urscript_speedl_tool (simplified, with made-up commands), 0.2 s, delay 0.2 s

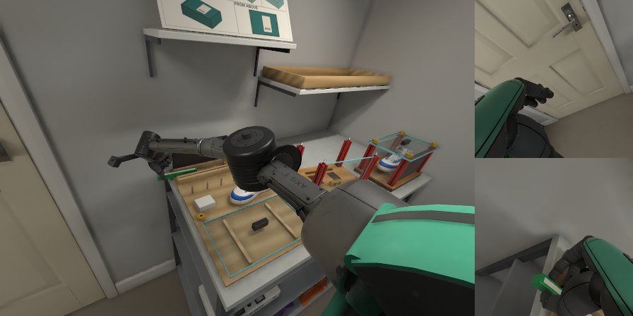R -239 462 596, 21 97 15, -42 -4 91, 8, tips 15 31 124, 15 64 125, 6 43 74, -10 40 66, -22 39 60. L -469 121 8, 0 100 0, 66 0 -75, 96, tips 15 12 123, 21 -106 124, 4 -106 125, -13 -107 122, -28 -104 102. Base. Head -42 26. Camera 492, 5 52 85, 100 -9 0

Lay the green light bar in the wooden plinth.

right: speedl(in_tool([0.000, 0.000, 0.000, 0.00, 0.00, 0.00]), a=5)
right: rq_move(255)
right: set_thumb([-0.001, 0.011, 0.000])
right: set_index([0.005, -0.009, 0.000])
right: set_middle([0.000, 0.000, 0.000])
right: set_ring([0.000, 0.000, 0.000])
right: set_little([0.000, 0.000, 0.000])
left: speedl(in_tool([0.000, 0.000, 0.000, 0.00, 0.00, 0.00]), a=5)
left: rq_move(0)
left: set_thumb([0.000, 0.000, 0.000])
left: set_index([0.000, 0.000, 0.000])
left: set_middle([0.000, 0.000, 0.000])
left: set_ring([0.000, 0.000, 0.000])
left: set_little([0.000, 0.000, 0.000])
set_base([0.000, 0.000, 0.00])
set_head([0.00, 0.00])
